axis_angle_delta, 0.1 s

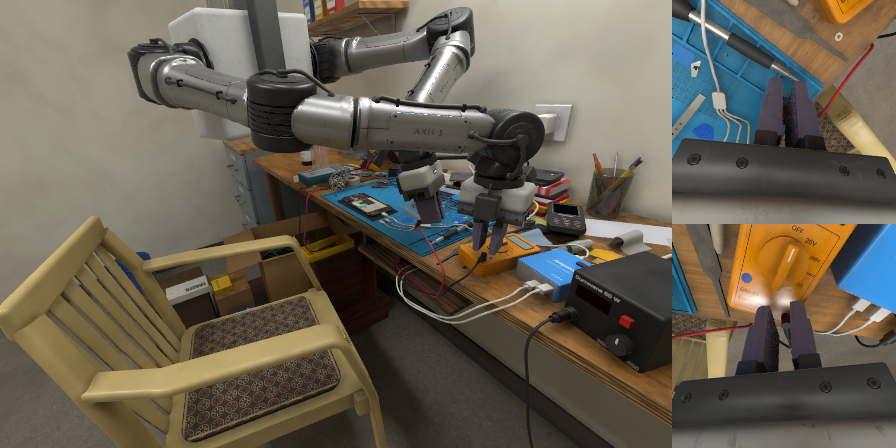R 650 0 59, -2 -4 -100, 100 7 -2, 14. L 529 32 65, 28 4 -96, 21 -98 3, 7. Base. Camera 813 -480 331, -67 60 -43, 70 71 -10

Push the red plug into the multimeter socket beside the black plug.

right position: 0.0 -2.6 1.9; rotation: 0.35 -0.65 0.68 5.2; gripper: 2.6
left position: -0.1 0.0 -0.1; rotation: -0.47 0.75 0.47 8.4; gripper: 0.1
base: 0.0 0.0 0.0
